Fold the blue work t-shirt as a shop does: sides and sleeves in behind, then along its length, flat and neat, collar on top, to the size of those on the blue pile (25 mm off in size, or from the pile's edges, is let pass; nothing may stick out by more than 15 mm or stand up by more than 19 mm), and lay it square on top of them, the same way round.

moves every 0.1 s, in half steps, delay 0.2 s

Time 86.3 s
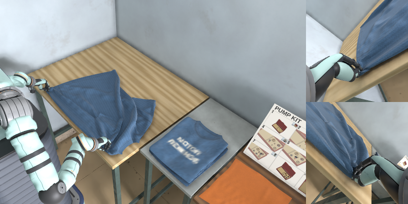C544 R451788458510599510571486569006t513533603i517550604m504553604e422727367 L348789564507599512445514418000t513457599i520448605m504452603e262741515

Rt500492500i500505500m500504500 Lt499515502i499495500m500493501
Rt500498500 Lt499505500
Lt500498500
Li500501500
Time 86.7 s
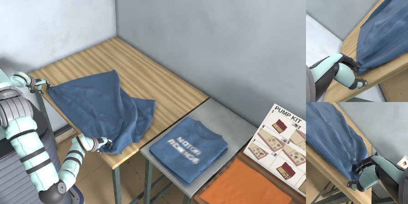C544 R451788458510599509571486569032t513517604i518562605m504562605e422727367 L348789564507599512445514418033t513484605i518438605m503439605e262741515

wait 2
R500492500 L500496500
R500486500499500502500 L500492500
R500476500 L497486501498500499500
R502464501496500503500e521480497 L497480501497500501500
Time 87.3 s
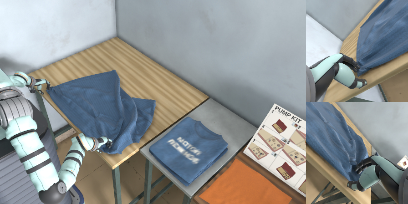C544 R451787458510599509571486569032t513517604i518562605m504562605e422727367 L348788564507599512445514418032t513483605i517438605m503439605e262741515

R501456503496500505500e530474499 L497476501496500503500
R502448505496500505500 L499470502
R502444505496504505500 L498468504495500502500e495492520
R504440511498508504500 L496466503495502502500
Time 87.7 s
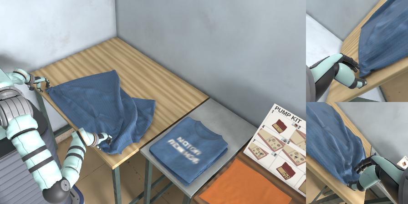C544 R451778459507600506572490569032t513517604i518562605m504562605e428722367 L348783565506599510445512417032t513483605i517439605m503439605e262739516

R505436518498510504500 L497464505496502503500
R506434525496512505500 L498462508496502503500
R508436533496514505500 L499462511494502504500
R512438539498514504500 L498464517
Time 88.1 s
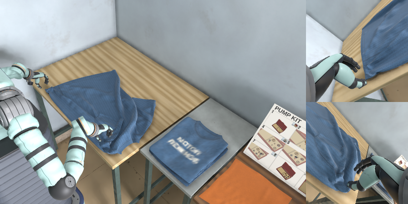C544 R452764462504600504577494563032t513517604i518562605m504562605e433721371 L347775565505600506443508418032t513483605i517439605m503439605e261738521

R514442545498512504500e537514565 L501466521496502503500
R513446546496512503500e540510573 L503468521496502505500
R513452546496510503500 L503472521496502503500
R514458545497510501500 L502474519496502503500
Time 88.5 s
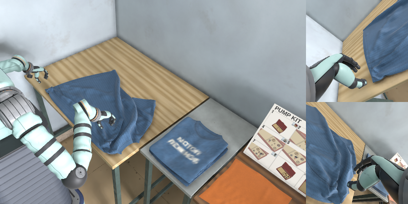C544 R455752472502600502583498555032t513517604i518562605m504562605e441725385 L347768570502600503442503418032t513483605i517439605m503439605e263736528

R510466538499508502500 L501478516
R506472532499506502500 L500482513497500501500
R505480522500504500500 L500486509
R504488511500502500500 L499492506
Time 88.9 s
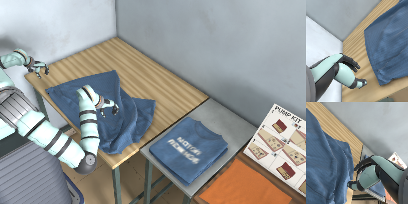C544 R458744481500600500587500550032t513517604i518562605m504562605e446726399 L348764574501600500441501419032t513483605i517439605m503439605e264734533

R501492503500502500500
R498496499
L499496497
hold
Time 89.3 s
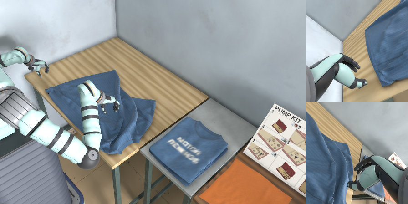C544 R458743483500600500587500549032t513517604i518562605m504562605e447726402 L348763575501600500442500419032t513483605i517439605m503439605e264734534

hold
hold
hold
R497496496 L499496497
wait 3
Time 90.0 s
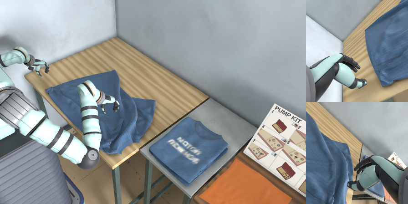C544 R458743483500600500587500549032t513517604i518562605m504562605e447726402 L348763574501600500442500419032t513483605i517439605m503439605e264734534

R499500502500498500500t500502500 L501498498500502500500t500497500i500501500m500501500
R500502504500496500500t500508499i500496500m500498500 L503500499t500492498i500504499m500503499
R500504509500494500500t500502500i500498500 L506504501t500497500i500501500m500501500
R502508514500490500500t500505499i500497500 L510506503500502500500t500501500i500501500m500501500
R504514520500486500500t500498500i501500500m500499500 L513510502
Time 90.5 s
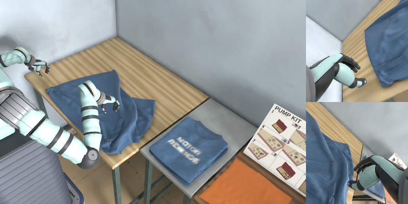C544 R458744484500600500586500551027t513521604i518560605m504561605e447726402 L349764575501600500441500419026t513479604i517441605m503440605e265734534

R505520522500482500500i501500500 L514514503500502500500t500502500
R506526525503480499500i500501500 L518514504500504500500
R507530526503478499500 L520518505500504500500
R506536528500476500500 L521522503500504500500
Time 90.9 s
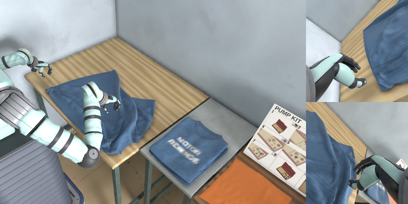C544 R460749489500600500579500562027t513520604i518560605m504560605e446726403 L353767576500600500439500421028t513481605i517441605m503440605e268736535

R508542529500476500500 L521522503500504500500
R509546527503474499500 L519524503500506500500
R507550526503472499500 L519526503
R506552523502474501500 L517526502503504499500
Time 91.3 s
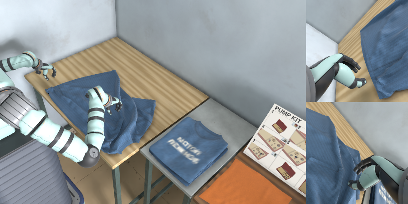C544 R462759496500600499565500576028t513520604i518560605m504560605e446727405 L357773577500600499436499423028t513481604i517441605m503441605e272737536

R507552521502476501500 L515526501500504500500
R506550519500476500500 L513524500500502500500
R506550514501478498500 L511522501
R505548512503482499500 L509522500
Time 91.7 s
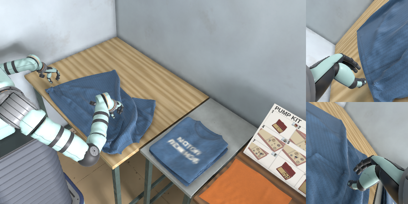C544 R463770501500600499551501586028t513520604i518560605m504560605e446728407 L361779577499600499434499424028t513481604i517441605m503441605e275739536

R505544509502486501500 L507520499
R504538506500488500500 L505516498
R505530504500492500500 L504512500
R501520503502494501500 L503508499
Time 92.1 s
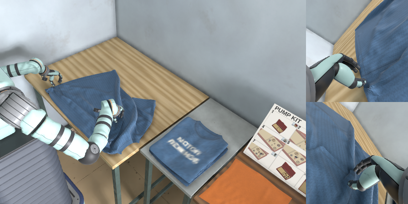C544 R465782504500600500538500592028t513520604i518560605m504560605e445729410 L363785578500600500434500424028t513481604i517441605m503441605e278741535

R499510502 L501504498
R500504500
hold
hold
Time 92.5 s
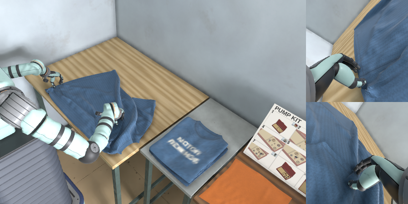C544 R465786505500600500536500593028t513520604i518560605m504560605e445730411 L364787578500600500435500424028t513481604i517441605m503441605e279741535

hold
R499496497
R498496495 L500498496500502500500
R497498492 L502498492
R497500492 L503498490500504500500
R498500490498498499500 L503498490
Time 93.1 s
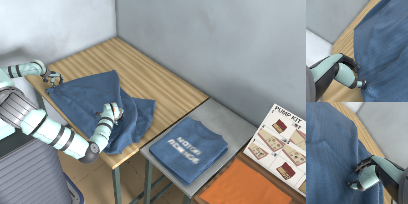C544 R465786504500600500536500593028t513520604i518560605m504560605e445730410 L364787577500600500434500425028t513481604i517441605m503441605e279741535

R498502490 L504498491500504500500
R497504492 L505500489501506498500
R497504492 L503502490501506498500
R498504495 L502502492500506500500
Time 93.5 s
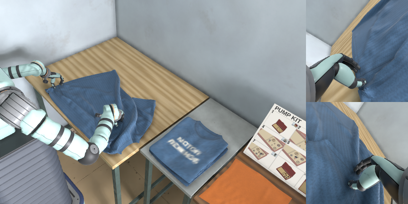C544 R465787502500600499535501594028t513520604i518560605m504560605e445730409 L365787575500600500431500428028t513481604i517441605m503441605e279741535

R499504497 L501504494500506500500
R500506500 L499506497500504500500
R498506499501500498500 L498506499
R498506499 L500506500
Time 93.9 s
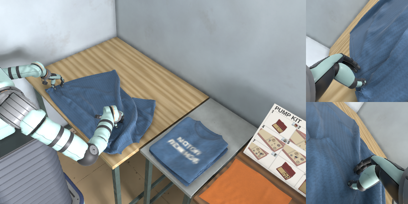C544 R465788501500600499535501594028t513520604i518560605m504560605e444730409 L366788574500600500428500430028t513481604i517441605m503441605e278741535

R498504499 L498508499
R498504499 L498508499
R499504497 L499506497
R500498500i500499500 L500498500
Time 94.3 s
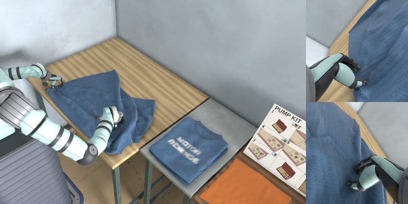C544 R465790502501600500535500594028t513519604i518560605m504560605e444731409 L366790574500600500428500430027t513481604i517441605m503441605e278741535

R500498500t500499501 L498498499
hold
Ri500500501
Lm500499500
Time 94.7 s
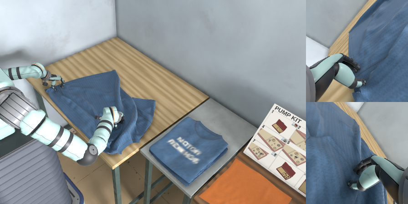C544 R465790502501600500535500594028t513519604i518559605m504560605e444731409 L366790574500600500428500430027t513481604i517441605m503441605e279741535

hold
Lt500501500
R499500497
Ri501501500 L498500499
R499502497 L498502499i501499501
Ri501501499
Rt500500499
Rt500501499i500499499 Li500501500
Rt500504499 Lt500497500i500503499m500501500
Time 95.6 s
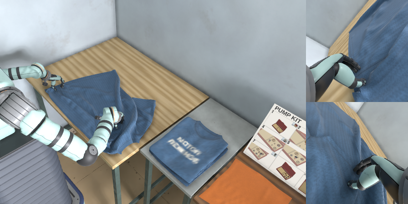C544 R465790502501600500535500594028t513519605i518560605m504560605e443731409 L366790574500600500428500430028t513481604i518441606m503440605e278741535

Rt501510499i499495500m500498500 L499502497t500491498i499508498m500503499
R498502499t501516496i499491498m500496499 Lt501485496i499511497m500505499
Rt502519494i499487497m500494498 Lt501485496i499510498
Rt501512496i500491498m500495499 Lt501492498i500506499
Rt500502500i500497500m500498500 Lt500499500i500501500
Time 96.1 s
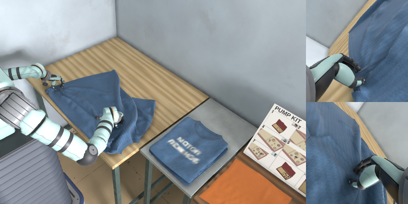C544 R465790502501600500535500594013t513530603i517555604m504557604e443731409 L366791574500600500428500430013t513472602i517448604m503444604e278741535

Rt499496502i500501501m500500501 L499500497t500503502i500499501
R499500497t499495502i500502501 L498502499t500504502m500500501
R499502497t499495502 Lt500505502i500498501
R499502497t499495502i500502501
